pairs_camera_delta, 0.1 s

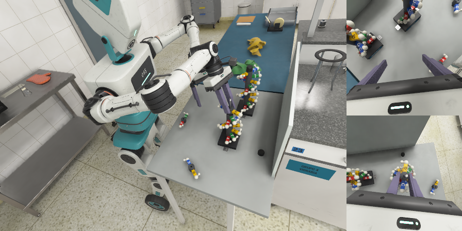R 243 -31 796, 43 83 36, -70 56 -44, 29. L 201 -91 1022, 33 85 41, -87 45 -22, 128. Base. Camera 780, -20 -71 -68

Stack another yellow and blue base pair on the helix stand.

R: position x=+0 y=+3 z=+4 rotation rx=+0.1 ry=-0.2 rz=+0.2 grip=-9 | L: position x=+0 y=+0 z=+0 | base forward=+0 left=+0 turn_left=+0.0
